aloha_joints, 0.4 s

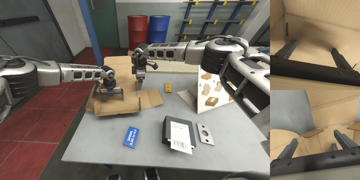R joints 94 17 -106 64 -84 71 -42, 580 -97 105, 14 3 -99, -99 4 -14, 108. L joints 90 11 -119 65 -77 64 -131, 525 74 15, 1 0 -100, -3 -100 0, 104. Torso joints 398. Base. Head -8 44. Camera 119 -11 476, 71 -10 -69, -14 -99 0
[1.575, 0.200, -2.073, 1.142, -1.350, 1.118, -2.283, 0.94, 1.639, 0.300, -1.857, 1.120, -1.472, 1.238, -0.725, 0.98, 0.398, 0.000, 0.000, 0.000, -0.139, 0.766]

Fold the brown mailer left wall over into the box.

[1.552, 0.176, -2.091, 1.115, -1.360, 1.121, -2.282, 0.94, 1.606, 0.287, -1.865, 1.085, -1.487, 1.208, -0.741, 0.98, 0.398, 0.000, 0.000, 0.000, -0.140, 0.765]
